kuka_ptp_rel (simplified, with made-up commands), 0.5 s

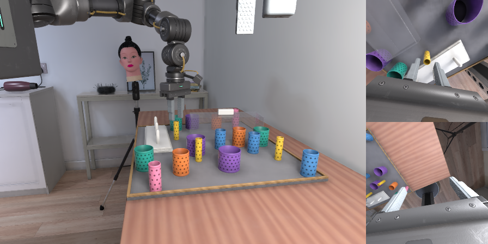R joints 124 11 -118 82 -74 36 158, 574 -136 1134, 0 0 -100, 0 -100 0, 110. L joints 104 57 -125 113 -66 -2 107, 442 405 898, 0 0 -100, -61 -79 0, 35. Torso joints 754. Camera 517 -375 1094, -6 96 -27, 100 6 -1

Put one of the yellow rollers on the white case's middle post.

R: PTP_REL {A1 0.15, A2 0.06, A3 0.03, A4 0.06, A5 -0.07, A6 0.10, A7 -0.03}
L: PTP_REL {A1 -6.42, A2 0.06, A3 3.47, A4 -2.12, A5 0.71, A6 -3.09, A7 -1.68}
SET_torso({t1 -1.2})
